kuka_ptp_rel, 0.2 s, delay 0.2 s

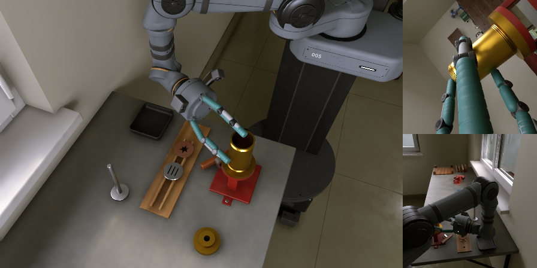R joints 44 18 74 107 23 107 -125, 469 -131 157, 49 87 -2, -1 -2 -100, 79. Torso joints 715. Base. Camera 929 -47 826, -55 -21 -81, -37 93 1

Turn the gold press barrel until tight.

PTP_REL {A1 -3.48, A2 -1.49, A3 -10.62, A4 0.90, A5 -2.39, A6 -7.86, A7 11.20}
